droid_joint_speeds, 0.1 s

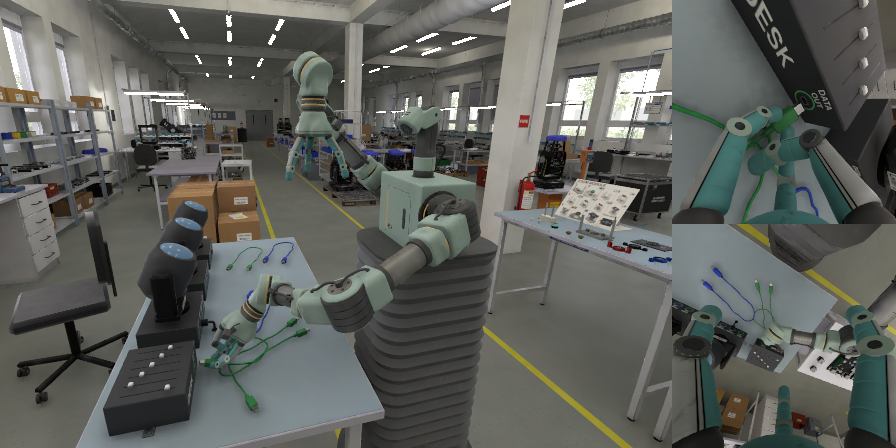R joints 133 2 -84 73 -100 136 119, 379 56 1376, 0 0 -100, 0 100 0, 142, tips 0 -82 147, 71 41 147, -71 41 147. L joints 70 23 -93 86 53 -78 -80, 663 104 894, 65 2 -76, 76 -1 65, 22, tips 0 -28 102, 15 -3 149, -14 -3 149. Torso joints 438. Base. Camera 574 932 1505, -27 -92 -29, -96 28 1

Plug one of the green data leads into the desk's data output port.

[0.00, 0.00, 0.00, 0.00, 0.00, 0.00, 0.00, 0.00, 0.000, 0.000, 0.000, 0.000, 0.000, 0.000, 0.000, 0.000, 0.000, 0.14, -0.11, 0.04, -0.32, 0.67, -0.03, -0.37, 0.95, 0.000, 0.000, 0.000, 0.000, 0.000, 0.000, 0.000, 0.000, 0.000, 0.000, 0.000, 0.000, 0.00]
